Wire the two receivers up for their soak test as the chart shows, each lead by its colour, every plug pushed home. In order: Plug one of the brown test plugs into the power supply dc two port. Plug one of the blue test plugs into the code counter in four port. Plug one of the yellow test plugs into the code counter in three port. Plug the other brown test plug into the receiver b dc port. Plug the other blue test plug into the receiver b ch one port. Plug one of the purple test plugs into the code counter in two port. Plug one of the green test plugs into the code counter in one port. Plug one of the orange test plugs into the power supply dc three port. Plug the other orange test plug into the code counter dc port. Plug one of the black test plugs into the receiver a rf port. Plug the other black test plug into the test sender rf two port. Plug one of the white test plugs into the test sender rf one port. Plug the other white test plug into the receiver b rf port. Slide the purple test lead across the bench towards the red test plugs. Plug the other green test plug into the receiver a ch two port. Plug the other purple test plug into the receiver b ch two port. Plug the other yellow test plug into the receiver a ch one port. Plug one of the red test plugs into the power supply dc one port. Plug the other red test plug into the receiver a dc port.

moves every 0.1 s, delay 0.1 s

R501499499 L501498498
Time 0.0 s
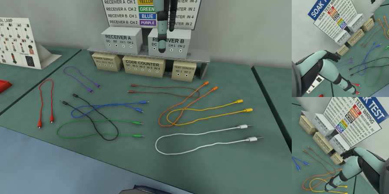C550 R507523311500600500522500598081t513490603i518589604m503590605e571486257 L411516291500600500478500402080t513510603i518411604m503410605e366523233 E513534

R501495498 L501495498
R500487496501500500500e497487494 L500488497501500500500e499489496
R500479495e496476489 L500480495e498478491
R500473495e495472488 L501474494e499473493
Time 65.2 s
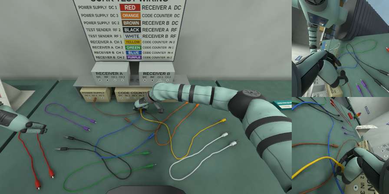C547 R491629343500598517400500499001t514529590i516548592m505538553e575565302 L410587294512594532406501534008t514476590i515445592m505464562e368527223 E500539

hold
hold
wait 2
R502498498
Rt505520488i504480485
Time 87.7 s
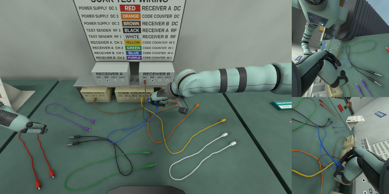C547 R513601334506598521402501522001t515529590i516548592m506538553e597535294 L410587295512594532406501534008t514476590i515445592m505464562e368527223 E500539

R510491533497486501500
R507500530498489501500
R504507528499494500500
R501510526
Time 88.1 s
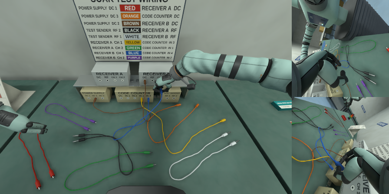C547 R517596350500599517400500501001t515529590i516548592m506538553e594541297 L410587295512594532406501534008t514476590i515445592m505464562e368527223 E500539

R500508520501500500500
R501503514
R501500507
R501499502
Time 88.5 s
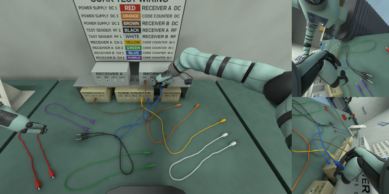C547 R517600360500599517400500500001t515529590i516548592m506538553e588547300 L410587295512594532406501534008t514476590i515445592m505464562e368527223 E500539

R501499500
hold
hold
R501498502498501500500
R502497505496503500500
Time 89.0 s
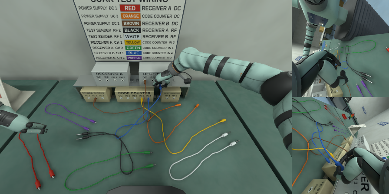C547 R517600361500598517400500500001t515529590i516548592m506538553e587547300 L410587295512594532406501534008t514476590i515445592m505464562e368527223 E500539

R501498506495504500500
R502498506494503500500
R501498506496502500500
R501498506
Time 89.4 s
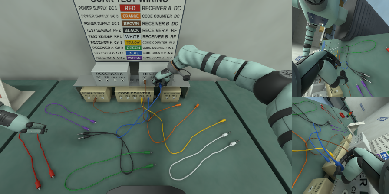C547 R518600364501600509400500505001t515529590i516548592m506538553e582548302 L410587295512594532406501534008t514476590i515445592m505464562e368527223 E500539

R501498505500501500500
R501498504
R501498503501501500500
R501499502503502500500
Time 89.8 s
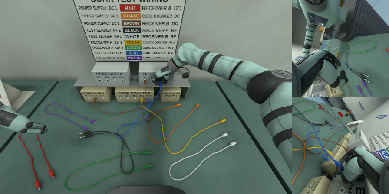C547 R517600367501600508400500506001t515529590i516548592m506538553e579548303 L410587295512594532406501534008t514476590i515445592m505464562e368527223 E500539

R501499501503502500500
R502498501502501500500
hold
hold
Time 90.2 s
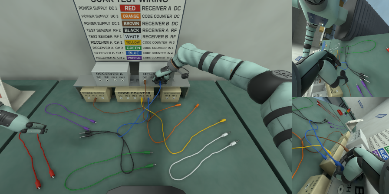C547 R517600368501599511400500508001t515529590i516548592m506538553e580548303 L410587295512594532406501534008t514476590i515445592m505464562e368527223 E500539

hold
hold
R502499501
R502499503501499501500
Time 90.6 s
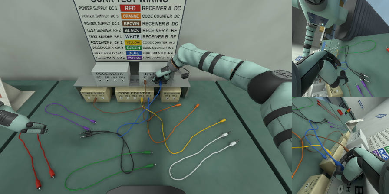C547 R518600368501599511400500508001t515529590i516548592m506538553e580548303 L410587295512594532406501534008t514476590i515445592m505464562e368527223 E500539

R502499504502498500500
R502499503504498500500
R502499503505497500500
R503499505505497500500
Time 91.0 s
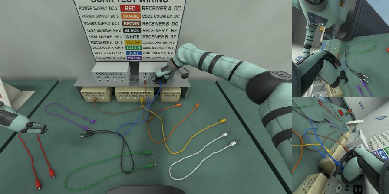C547 R518600369501599515400500506001t516529590i516548592m506538553e580549303 L410587295512594532406501534008t514476590i515445592m505464562e368527224 E500539

R503499506505497500500e498499501
R503499506504497500500t501519489i504480484
R503499507503498500500
R503499508501498500500
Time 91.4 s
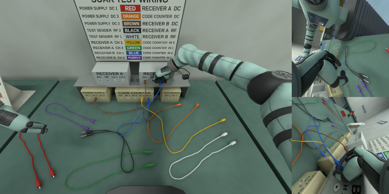C547 R518600371500598522400500500001t518529590i516548592m506538553e580549304 L410587295512594532406501534008t514476590i515445592m505464562e368527225 E500539

R503500508t500520488i504480485
R503499507
hold
hold
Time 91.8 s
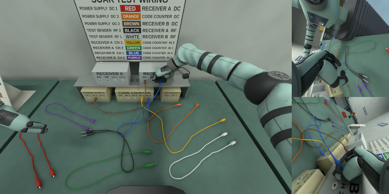C547 R518600373500597523400500498001t518529590i516548592m505538552e578550305 L410587295512594532406501534008t514476590i515445592m505464562e368527225 E500539

hold
hold
hold
hold
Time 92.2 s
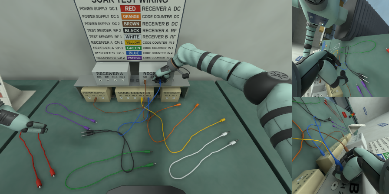C547 R518600373500597523400500497001t518529590i516548592m505538552e578550305 L410587295512594532406501534008t514476590i515445592m505464562e368527225 E500539

hold
hold
hold
R503500505t500518489i504481487
R503499501t499509496i501491495
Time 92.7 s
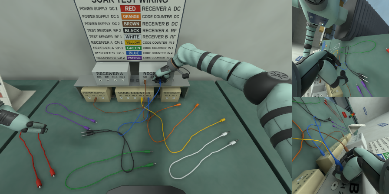C547 R518600373500597523400500497001t518529590i516548592m505538552e578550305 L410587295512594532406501534008t514476590i515445592m505464562e368527225 E500539

R503496492t500499500i500499500
R503490481i501501500
R505478469t502498499i501501499
R509467461500499501500t501498500i500502499
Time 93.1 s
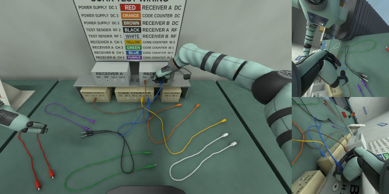C547 R518599369500597523400500498002t517528590i515549593m506538552e584547301 L411588295512594532406501534008t514476590i515445592m505464562e368527223 E500539

R519471459501497501500t499495500i499506499m500499503e534480481
R530483460500495500500t498497501m500500505e538486475
R537493462500494500500t497498501i499503500m500500505e539493471
R540498463500494501500m500500505
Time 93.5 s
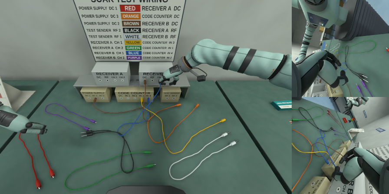C547 R526588352499597525400500495008t517525590i515553592m506537555e600538293 L410587295512594532406501534008t514476590i515445592m505464562e368527224 E500539

R541499462501494501500t498500500m500500505
R541499461501494500500
R541499461500494500500m500500503
R540499462500494500500
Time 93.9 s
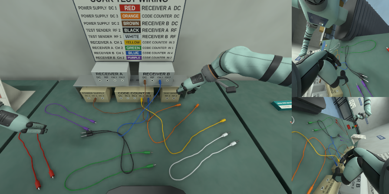C547 R543588335496596528401500486009t515524591i515554592m506537561e617537275 L410587295512594532406501534008t514476590i515445592m505464562e368527223 E500539

R540499463501494500500
R540499463501495500500
R540499462500495501500
R541499462501494501500
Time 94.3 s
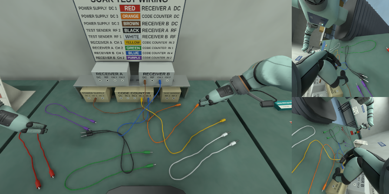C547 R561587319493595530402500479009t515524590i515554592m506537562e627533255 L410587295512594532406501534008t514476590i515445592m505464562e368527224 E500539

R541500462501494500500
R539499463501494500500
R533499469500495500500e499492465
R526499475500496500500e501505472
